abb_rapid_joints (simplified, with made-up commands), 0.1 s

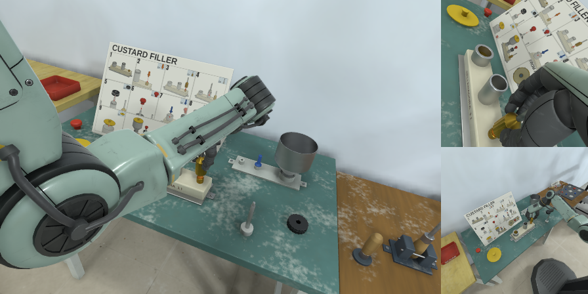R joints 18 6 89 35 -82 -71, 541 -18 123, 0 0 -100, 61 79 0, 23, tips 20 34 148, 31 76 150, 8 77 149, -14 52 67. Torso joints 827. Camera 56 -210 545, 78 23 -58, 36 -93 11
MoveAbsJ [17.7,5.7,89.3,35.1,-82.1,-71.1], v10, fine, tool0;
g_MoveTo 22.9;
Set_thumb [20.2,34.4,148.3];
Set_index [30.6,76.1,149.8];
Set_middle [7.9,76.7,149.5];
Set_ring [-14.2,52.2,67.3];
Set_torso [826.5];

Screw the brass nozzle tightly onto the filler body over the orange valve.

MoveAbsJ [17.8,5.6,88.5,35.1,-81.5,-71.5], v40, fine, tool0;
g_MoveTo 8.0;
Set_thumb [20.4,50.8,143.5];
Set_index [29.8,68.6,147.6];
Set_middle [7.6,68.2,146.8];
Set_ring [-14.3,52.3,67.4];
